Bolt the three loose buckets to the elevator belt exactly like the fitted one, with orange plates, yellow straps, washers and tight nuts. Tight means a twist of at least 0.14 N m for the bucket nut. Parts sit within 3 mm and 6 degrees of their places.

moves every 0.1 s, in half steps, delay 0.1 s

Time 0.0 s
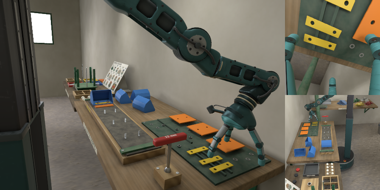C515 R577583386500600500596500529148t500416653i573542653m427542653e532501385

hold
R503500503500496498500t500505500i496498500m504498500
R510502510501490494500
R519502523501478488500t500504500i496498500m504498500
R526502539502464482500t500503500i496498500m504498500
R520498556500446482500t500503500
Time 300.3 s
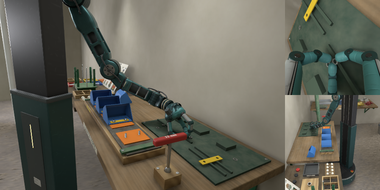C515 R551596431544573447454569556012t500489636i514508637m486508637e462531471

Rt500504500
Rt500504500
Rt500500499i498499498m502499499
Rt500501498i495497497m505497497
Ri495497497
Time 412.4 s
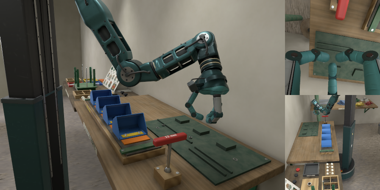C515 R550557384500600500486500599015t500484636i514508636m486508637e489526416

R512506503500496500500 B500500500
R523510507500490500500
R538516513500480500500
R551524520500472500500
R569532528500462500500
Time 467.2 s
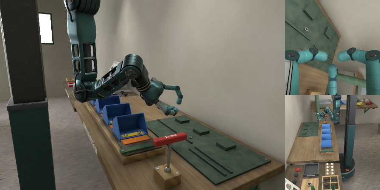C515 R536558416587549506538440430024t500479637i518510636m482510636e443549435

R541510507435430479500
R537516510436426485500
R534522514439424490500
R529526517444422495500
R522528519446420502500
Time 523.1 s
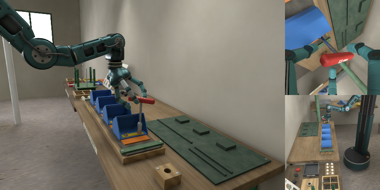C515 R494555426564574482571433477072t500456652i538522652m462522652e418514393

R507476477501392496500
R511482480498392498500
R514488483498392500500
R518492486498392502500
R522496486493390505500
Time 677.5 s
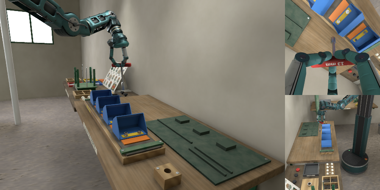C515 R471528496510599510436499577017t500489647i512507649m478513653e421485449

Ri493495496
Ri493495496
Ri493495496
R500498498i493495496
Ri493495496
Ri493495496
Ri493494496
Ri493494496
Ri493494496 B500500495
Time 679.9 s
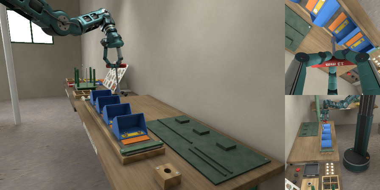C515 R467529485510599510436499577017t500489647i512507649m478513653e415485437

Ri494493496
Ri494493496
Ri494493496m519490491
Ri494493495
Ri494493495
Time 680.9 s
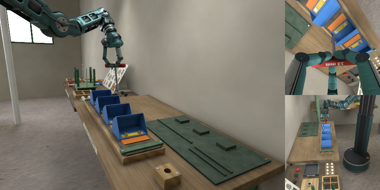C515 R465527484509599510429499570017t500489647i512507649m478513653e415487436

R477494509493434505500t501501500i494493496
R473500508493424505500t501501500i494493496m519490491
R472532504495426505500t501501500i494493496m519490491
R477564501495440503500i494493495m519490491
R485576501498464502500t501501499i494493495m519490491
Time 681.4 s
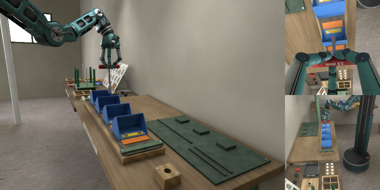C515 R458533486499600506401498511017t500489648i512507648m478513653e410498430

R493570503500484502500t501501499i494493495m519490491
R500552502t501501499i494493496m519490491
R502530500t501501500i494493496m519490491
R500512498t501501500i494493496
R498502498t501501500i494493496
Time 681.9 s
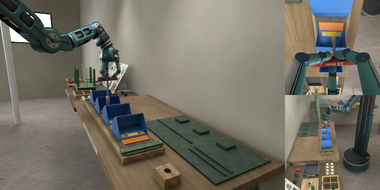C515 R457546486497600505400497504017t500490648i512507648m478513653e408501428

Rt501501499i494493496m518490491
Rt501501499i494493496
R498500498i494492496
R492506490500506500500t501501500i494492496
R485512484500510500500t501501500i494492496
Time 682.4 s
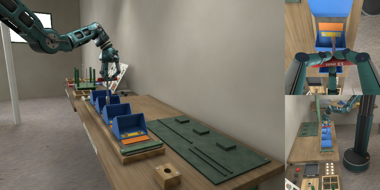C515 R456546485497600506400497506016t500490647i512507648m478513653e408503427

R483516484500510498500t501501500i494492496
R485518484500508498500i494492496m518490492
R492516490t501501499i494492495
R498514498t501501499i494492495
R502510500t501501499i494492495
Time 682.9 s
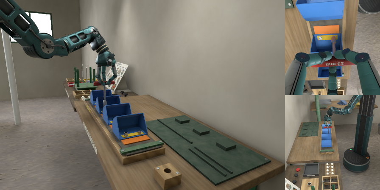C515 R453550482499600506401498512016t500490647i512507649m478513653e405506424

R500508500t501501500i495492496
R498508500500500502500t501501500i495493496
Rt501501500i495493497
Ri495493496
Ri495493496
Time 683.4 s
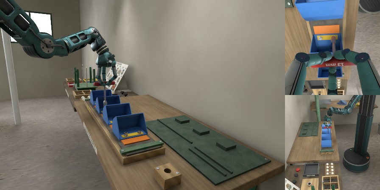C515 R453551482498600507401498512016t500490647i511507648m478513653e405506424

R500506500i495493496
R500498498t501501500i495493497
R500490498t501501499i495493496
R510480502t501501499i495493496
R521472507t501501499i495493496
R523476507t501501499i495493496
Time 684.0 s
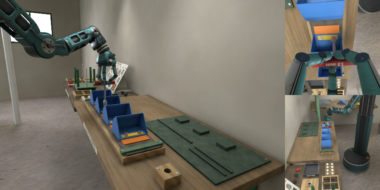C515 R454549482498600506401497512016t500490647i511507648m478513653e406505425

R519486504i495493496
Ri495493496
R502496500t501501500i495493496
Rt501501500i495493496
R500498500t501502500i496493497
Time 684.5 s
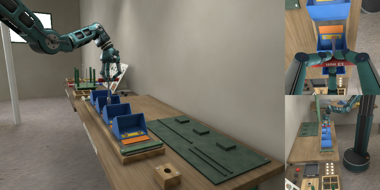C515 R458546483498600506401497511016t500489648i510506648m478513653e409502427

R498500500t501502499i497493497
R490506498502494502500i497493497
R481512496502488502500t501502498i497493497
R479516493502486502500i497493497
R481518494501488504500t501502499i498493497
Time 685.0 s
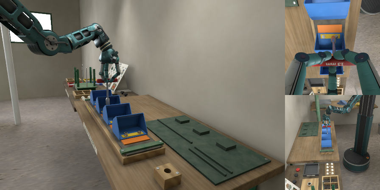C515 R456547483497600506400496507016t500489648i510506648m478513653e407504425

R488516497t501502499i498493497
R498512500t501502499i498493497
R500512500i498493497
R500510500i498493498
R500504500t501503499i498493498m517489491
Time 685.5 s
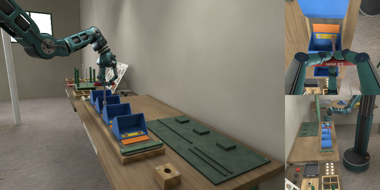C515 R454552482495600507400494502016t500489647i511506648m478513653e406507423

Rt501503499i498493498m517489491
Rt501503499i498493498m517489491
Ri498493498m517489492
Rt501505497i495491495m521486488
R500504500t501513492i485486488m532480479
R500508500t501512493i486488490m527483484
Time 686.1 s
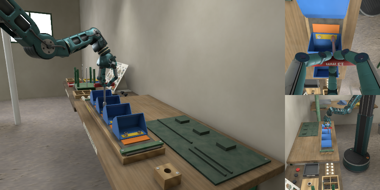C515 R454552482495600507400494502015t500490647i510506648m478513653e406507423

Rt500503498i496496497m510494496
Rt500497501i502501501m499500500
Rt500496501i503502501
R500500498t500496501i504502501m499500500
Rt500496501i504502501m499501500
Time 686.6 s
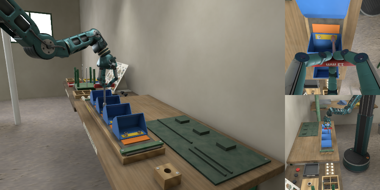C515 R454553483495600507400494502017t500489647i510506648m475514654e406507423

Rt500491502i508504501m496502499
Rt500484503i513508503m493504499
Rt500485503i513508503m495503499
Rt500489503i510506503m499501500
hold
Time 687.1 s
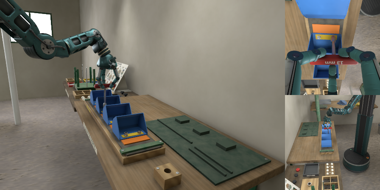C515 R454553482495600507400494502042t500473650i523513651m470517653e406507423

Rt500497501i503502501
R500500500500504500500t500496500i504502500m499501499
R502500500499522506500t500491500i508505500m494504499
R506500499500542516500t500489500i510506500m491505500
R515502495505560540500
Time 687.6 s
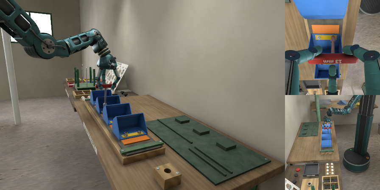C515 R454554482493600507401493509055t500464652i531518652m469518652e407506424

R519506490511570560500
R512506484523582561500
R498508481530592548500
R484510482532598532500
R476506486530602519500
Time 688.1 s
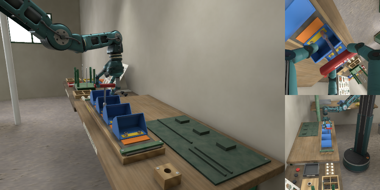C515 R455555480466583544449444566072t500456652i538522652m462522653e419505416

R471506491526606510500
R472504498520606503500
R474504504510606500500
R480502508504606501500
R483500512500606500500
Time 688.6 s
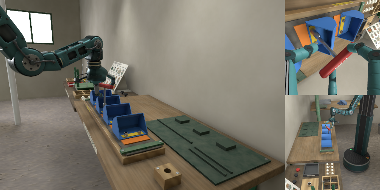C515 R450556479516571568516430569072t500456652i538522652m461522653e402520404

R482500514500606500500
R485500519499608504500
R489498522498610508500
R495494523496608516500
R499494524498608526500
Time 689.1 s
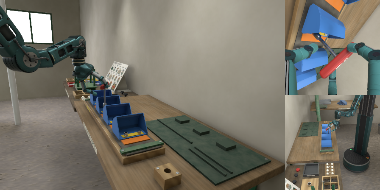C515 R447556483565573523569431524072t500456652i539522652m461522653e395516415

R505492524505606534500
R510490521512604538500
R513490513520600539500
R514490509527594535500
R504496501510530510500
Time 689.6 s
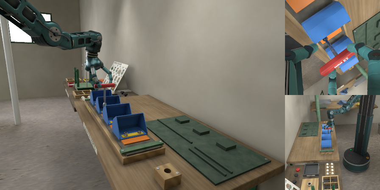C515 R447554488535590474572457445072t500456652i539522652m461522653e409494434

R490506490486448482500
R482512481477400464500
R485512478481390459500
R491508475490390461500
R500500471497388467500
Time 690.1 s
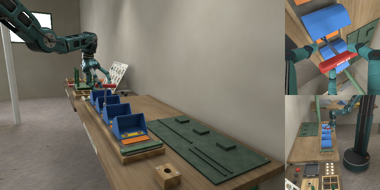C515 R446555486556582488580443479072t500456652i539522652m461522653e401504429

R511488470503388478500
R516478473502392490500
R517476481501392496500
R517480489500390498500
R520486492498392500500
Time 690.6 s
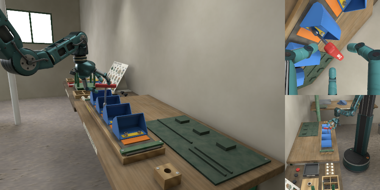C515 R448551480549571550550430550072t500456652i539522652m461522653e397520407

R524492495498392500500
R525496498494390499500
R526496504484388496500
R524492510473388492500
R521490515468388480500
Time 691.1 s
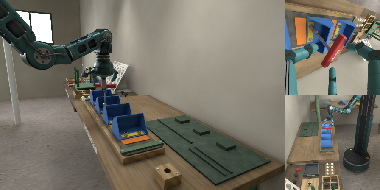C515 R453549479484575564481434572072t500456652i539522652m461522653e414511410

R514498518468388470500
R506520520472392463500
R502534517481418467500
R496530499498500498500
R491520484517574526500
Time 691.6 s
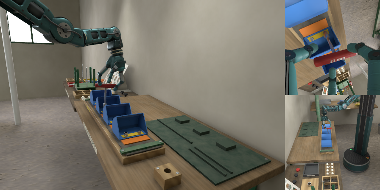C515 R457552482466593512412464532072t500456652i539522652m461522653e420492429

R489514475527606535500
R483512478532612530500
R474508486532612520500
R469506493526612510500
R469504499516610504500
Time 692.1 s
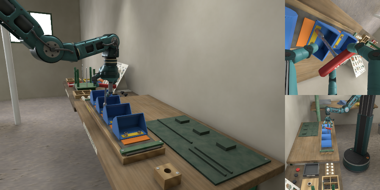C515 R453556479486575565483434573072t500456652i539522652m461522653e410515407

R472502506508608502500
R479502510504608501500
R483502512500610500500
R486500517500610502500
R487498522499608504500
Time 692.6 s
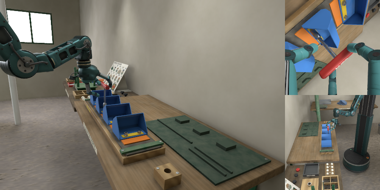C515 R448556481550571549551430550072t500456652i539522652m461522653e395520408

R491498523496610509500
R494494525496612519500
R501492525501614531500
R507490522510612539500
R514488518519610543500
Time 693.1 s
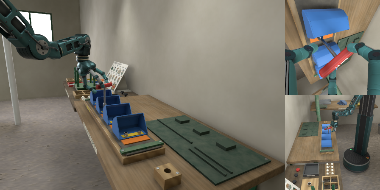C515 R446555486555582485579443477072t500456652i539522652m461522653e404499432

R517488514528608541500
R512492509524578528500
R505496503513536513500
hold
R498502500
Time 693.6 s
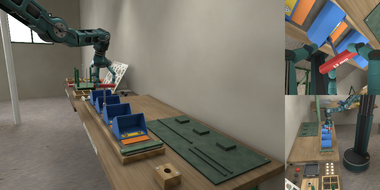C515 R448553489517595475555470422072t500456652i539522652m461522653e413492433

hold
hold
R500502498497492497500
R492506492485454484500
R485508486476414470500
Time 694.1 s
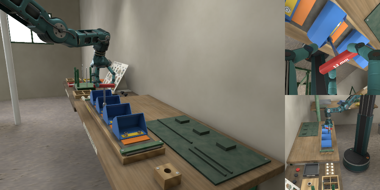C515 R448554489519595475557469424072t500456652i539522652m461522653e413492433

R482510481476394462500
R486510478483390459500
R494506472492390461500
R503498470501388469500
R510484474504390482500
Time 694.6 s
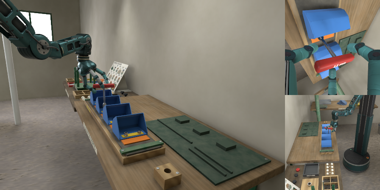C515 R446556484563577502577437500072t500456652i539522652m461522653e398510423

R515474479502392490500
R518476484501392496500
R519482488500390498500
R522488493498392500500
R523492497498392500500
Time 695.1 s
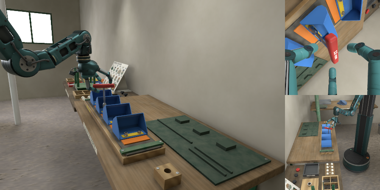C515 R449550480535571561536430561072t500456652i539522652m461522653e399520405

R525496499492390500500
R526496504481388496500
R524492510472386487500
R521490517468388478500
R512502519468390470500
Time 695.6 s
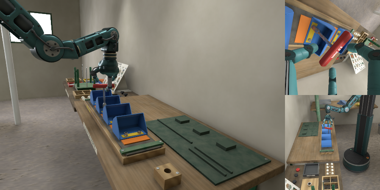C515 R455549480467582548453442566072t500456652i539522652m461522653e421500420

R505524522472390461500
R501534513484432472500
R495526495503518505500
R490518479520584529500
R489514477529608533500
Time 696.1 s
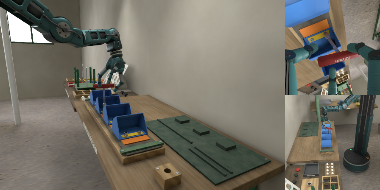C515 R456554482465592517417460540072t500456652i539522652m461522653e421493427

R482512480533612528500
R474508486530612519500
R468506495524612510500
R469504503514610501500
R474502506506608499500
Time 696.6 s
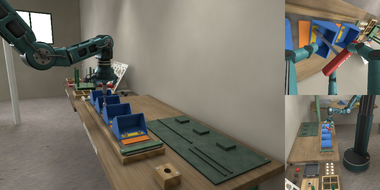C515 R452556479495573568494432573072t500456652i539522652m461522653e409516406

R481500510504608501500
R484500515502608500500
R486500517500608502500
R487498522499610504500
R490496524497610514500
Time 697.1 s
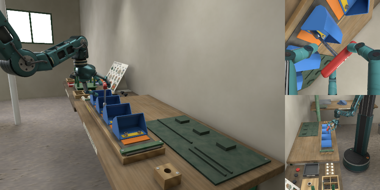C515 R448556481557571541558430542072t500456652i539522652m461522653e395520409

R496494526497614524500
R502492525503614533500
R509490523510612539500
R515488516521610544500
R516488512528602539500
